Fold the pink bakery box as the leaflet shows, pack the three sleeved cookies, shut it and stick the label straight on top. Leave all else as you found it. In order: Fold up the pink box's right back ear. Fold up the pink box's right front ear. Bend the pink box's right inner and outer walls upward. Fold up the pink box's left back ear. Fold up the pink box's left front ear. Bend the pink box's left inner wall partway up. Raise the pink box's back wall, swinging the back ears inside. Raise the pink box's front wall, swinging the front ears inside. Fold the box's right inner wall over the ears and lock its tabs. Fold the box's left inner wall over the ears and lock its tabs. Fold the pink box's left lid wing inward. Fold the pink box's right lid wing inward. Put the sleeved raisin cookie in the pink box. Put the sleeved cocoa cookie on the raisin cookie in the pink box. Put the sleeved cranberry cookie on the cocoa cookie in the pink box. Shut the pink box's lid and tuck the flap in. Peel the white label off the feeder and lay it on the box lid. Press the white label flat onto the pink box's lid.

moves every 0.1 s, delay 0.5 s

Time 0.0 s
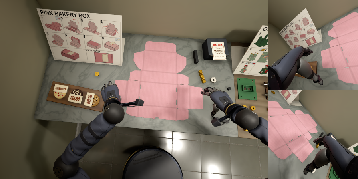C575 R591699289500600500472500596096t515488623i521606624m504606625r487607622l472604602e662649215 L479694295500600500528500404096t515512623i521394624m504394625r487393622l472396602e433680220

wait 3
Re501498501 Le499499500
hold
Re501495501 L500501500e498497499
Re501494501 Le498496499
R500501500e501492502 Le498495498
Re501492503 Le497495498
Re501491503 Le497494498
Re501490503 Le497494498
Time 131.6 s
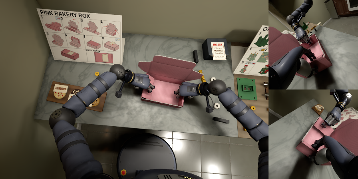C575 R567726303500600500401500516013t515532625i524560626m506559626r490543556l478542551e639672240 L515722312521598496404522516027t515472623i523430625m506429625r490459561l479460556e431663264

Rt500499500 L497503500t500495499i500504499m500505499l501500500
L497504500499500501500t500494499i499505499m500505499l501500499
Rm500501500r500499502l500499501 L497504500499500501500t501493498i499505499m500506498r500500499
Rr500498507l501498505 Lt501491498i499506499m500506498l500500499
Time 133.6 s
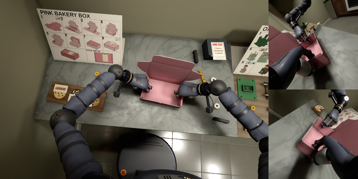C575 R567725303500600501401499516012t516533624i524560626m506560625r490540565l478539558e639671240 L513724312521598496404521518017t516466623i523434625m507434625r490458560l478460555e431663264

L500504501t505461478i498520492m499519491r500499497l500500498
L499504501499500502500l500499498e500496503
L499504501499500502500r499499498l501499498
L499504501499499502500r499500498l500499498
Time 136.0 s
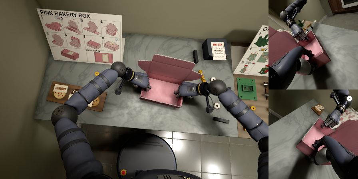C575 R567725303500600501401500516012t516533624i524560626m506560625r490540564l478539558e639671240 L513725315514599499403514522007t517461623i523439624m511439624r490456558l478459553e433661267

Rr501501501 L498510501498500498500t501477490i498510497m497511495
L498513501499500502500t502479492i499509497m499510496
L498515501500499505500t501481493i498509497m499509496
Rr500500501 L498518501500499506500t501483493i498508497
L498519501500499507500m499508496
L498521501500499508500t501484494m499508497
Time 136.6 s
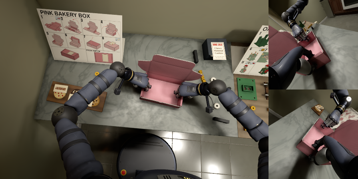C575 R567725303500600501401500516012t516533624i524560626m506560625r490540564l478539558e639672240 L512724315517599497404517521008t516461623i524439625m507439625r490456557l478458551e433662266

L498522500499499508500t501485495i499506498
Rr499499501 L498523500498499507500m500506498
L497524500498499508500t500486495
Rr499499500 L497523500498499508500
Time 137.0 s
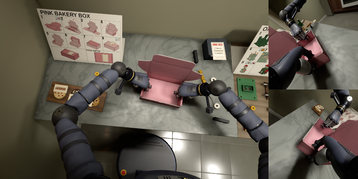C575 R567725303500600501401500516012t516533624i524561626m506560625r491541564l478539558e639671240 L512725315512599499403512522007t516461623i523439625m506439624r490456556l478458550e434661267

hold
L496521500t500489496i500503499m500503498r500500502
Lt500496499i500501500m500501500r500500501
L496520500495500500500t500501500i500499500m500499500
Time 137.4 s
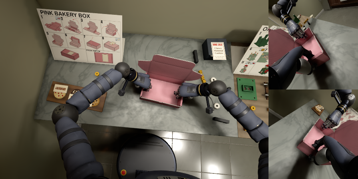C575 R567725303500600501401500516012t516533624i524561626m506560625r490541565l478539558e639672240 L513725315502600503402501522005t517462623i523442624m506442624r490457554l478458550e435659269

Rr501500500 Lt500501500i500497501m500497501r500500501
L494519500495499500500t500501499i500495500m500496500
L494518500495499499500t500502499i500495500m500495500r500500501
L493516500t500505500i500496501m500495501r500501506l501502504
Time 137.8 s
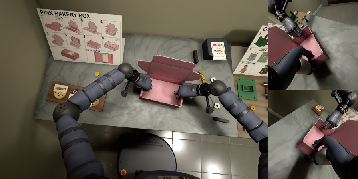C575 R567725303500600501401500516012t516533624i524560626m506560625r490540564l478539558e639672240 L513726315496600505402495521005t516462623i523442623m506442623r490457553l478458550e436659270

L493507500495499499500t499505500i501496501m500495501r499502512l501503504
L493498500t499505500i501497501m500497501r499502515l500501504
L495499500496499499500t499503501m500498501l500500502
R501503502499501500500 L499503500t499501501r499499513l500500502
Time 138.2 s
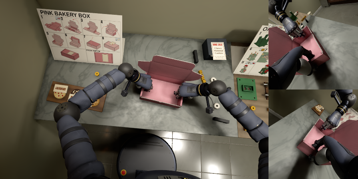C575 R567725303500600501401500516012t516533624i524561626m506560625r490540564l478539558e639672240 L514727315498600505403497522013t516467624i523440624m507440624r491457551l478458550e436659270

Lr500499510
Rr499501502 L501505500498500500500i500499500r500498510l501500502
Rt499503500i500495500m500496500r499500503l501500501 Lt500495500i500503500m500504500r500499504l501501504
R501502501499501500500t499504500i500494500 L501506500t500494500m500505500r500499500
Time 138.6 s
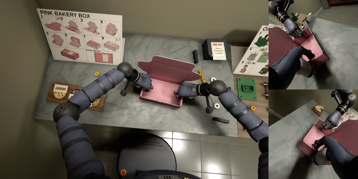C575 R567725303500600501401500516013t516533624i524561626m506560625r491540563l478539558e639672240 L513726315499600503402498522024t516473624i524434625m507434624r490460559l478460554e435659270

R501502501499502500500i500494499m500496500r500500502 L501505501t500494500i500504500m500505500r500499499
R501501501499502500500t500501500i500497499m500499500 L501503502498501500500t500495500i500504500m500505500r500500499
R501501501499503500500t501506498i499495498m500498498 L500502502t500495500i500504500m500505500
R500500501t502511496i498493497m500495497r500501498l500500498 L500501502499501500500t500495500i500504500m500505500
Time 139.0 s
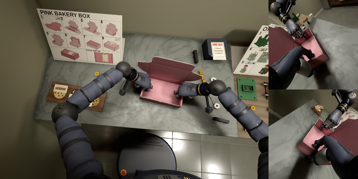C575 R566725303500600501401500516012t516533624i524560626m506560625r490540564l478539558e639672240 L512725315500600502402500521026t515474625i524433625m507433625r490461567l478460556e434659269

R500499501500502500500t502514495i498492497m500494497r500500497l501500497 L500500502t500495500i500504500m500501500r500500501
R500499500500503500500r500500497 L500499503499501501500t500495499i500504500
R500499500r500500497l501501497 Lt500496499i499501500m499503499e502496503
R500499500500499500500r500500497 L500499496500498500500t501492497i499503499m499506498r500500498l500499498
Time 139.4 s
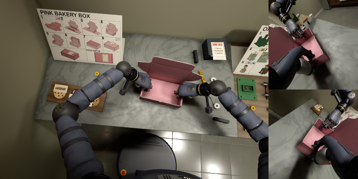C575 R566725303500600500402500518007t515535625i524557626m506557626r490540565l479539559e639672240 L513725315500600501402500521015t515468625i524437625m507438625r490460565l479461560e435659270

R500499501500495500500l500500498 L499499491500495499500t501487495i498505497m499509496r500500497l501500497
R501499501500493500500r500501497l500500498 L499500488500493500500t502486494i499506497l501500497
R500499501500493500500 L499500488500493500500t502485495i499506498r500500497l501499497
R501500501500494500500 L500500488500493500500t502486495m500508497r500500497l501500497
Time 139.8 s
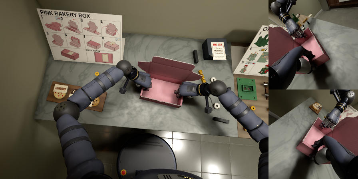C575 R567724303500600500403500522005t515536624i524556625m507556625r490540562l479539557e640672239 L513725316500600500403500523007t515463625i524441626m507441626r490460566l479461560e436659270

R501501500500494500500r500501498l500501498 L500500489500494500500r500500497l500500498
R501501500500496500500 L500500493r500500497l500500498
hold
Lr500499497l500499498
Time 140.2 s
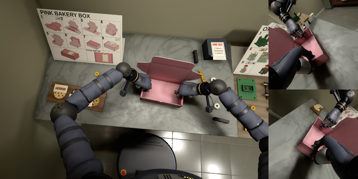C575 R567724304500600500402500518005t515536624i524556625m507556625r490540560l479539554e639671241 L513724314500600500402500518005t515462624i523442625m506442625r490460564l479461558e433658269

Rr499501499l500501500 L500500500
Rt501510497i499494498m499496498 Lt501489497i499504499m499506498r500499499
Rt500503499i500498499m500498499r500501500 Lt500496499i500501499m500502499r500500501
Rt500499500i500501500m500501500r501499500l500499500 Lt500501500i500499500m500499500r500501501l500501501
